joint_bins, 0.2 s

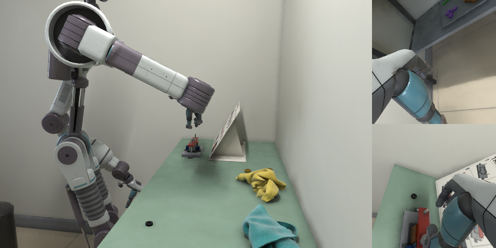R joints 70 14 -90 102 36 -62 48, 531 251 913, -1 0 -100, 67 74 0, 28, tips 24 25 134, 25 92 136, 9 55 93. L joints -25 13 -5 88 -19 -23 26, 216 303 445, -6 16 -99, -100 -1 6, 119, tips 22 14 152, 30 -130 154, 6 -130 154. Torso joints 564. Camera 181 -1447 1281, 17 97 -20, 98 -18 0

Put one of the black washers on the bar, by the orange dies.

129 107 129 106 129 129 127 64 128 128 128 128 128 128 128 128 128 128 127 128 129 127 128 128 255 128 128 128 128 128 128 128 128 128 128
